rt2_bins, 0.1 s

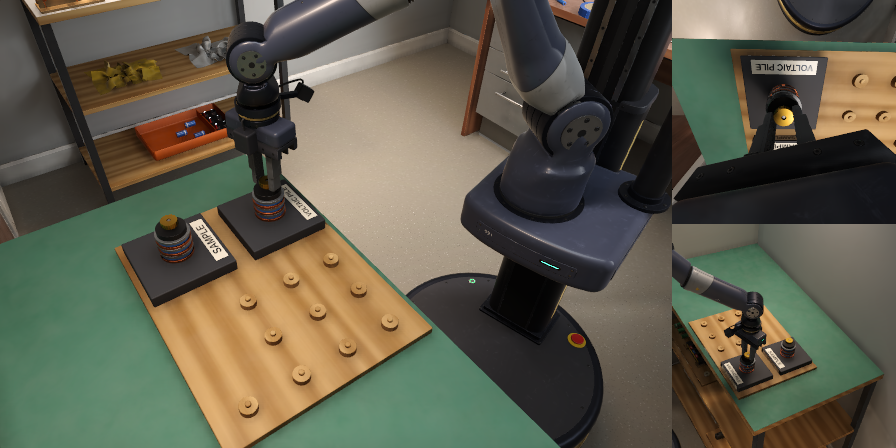R 429 -342 111, 0 1 -100, -7 100 1, 26. Base. Camera 885 209 656, -56 -48 -68, -66 75 1

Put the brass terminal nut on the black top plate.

0 128 128 128 128 128 89 226 128 128 128
